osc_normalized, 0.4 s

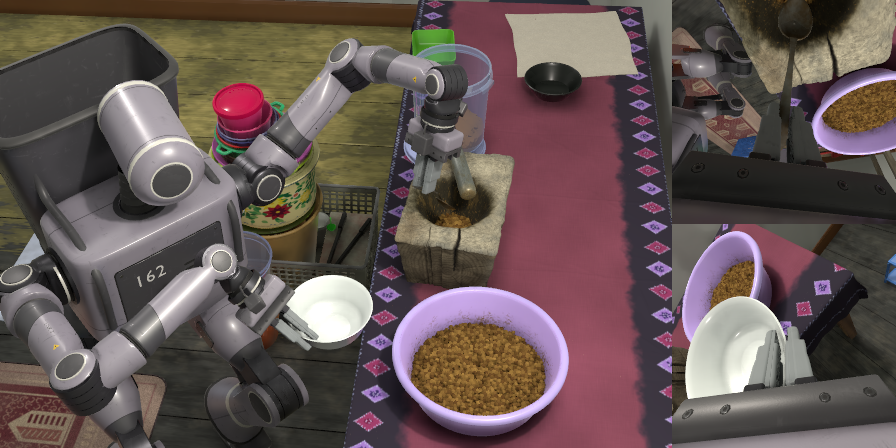R 436 100 168, 63 40 -66, 15 -90 -40, 11. L 330 455 256, 4 -27 -96, 99 15 0, 13. Camera 1407 -470 1492, -61 40 -68, 59 80 -5

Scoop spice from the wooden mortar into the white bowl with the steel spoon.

[0.000, 0.000, 0.000, 0.000, 0.000, 0.000, 0.99, -0.054, -0.004, -0.293, -0.080, -0.006, -0.009, 1.00]
